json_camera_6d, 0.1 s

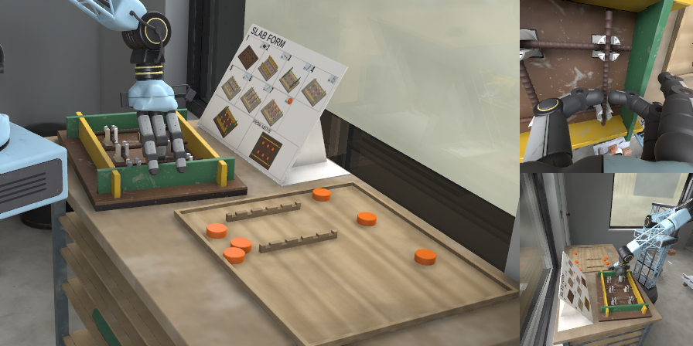R -229 -27 1838, 4 99 14, 39 11 -92, 6, tips 0 -16 157, 30 95 176, 0 13 159, -30 99 175. Camera 1556, 6 -92 -39
{"arm": {"position": [-0.229, -0.027, 1.838], "rotation": [0.921, -0.096, 0.377, 0.386, 0.114, -0.915], "gripper": 0.006, "thumb": [0.000, -0.016, 0.157], "index": [0.030, 0.095, 0.176], "middle": [0.000, 0.013, 0.159], "ring": [-0.030, 0.099, 0.175]}}

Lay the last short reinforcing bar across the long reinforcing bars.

{"arm": {"position": [-0.222, -0.052, 1.820], "rotation": [0.918, -0.099, 0.384, 0.394, 0.113, -0.912], "gripper": 0.012, "thumb": [0.000, -0.020, 0.157], "index": [0.030, 0.100, 0.173], "middle": [0.000, 0.016, 0.159], "ring": [-0.030, 0.104, 0.172]}}
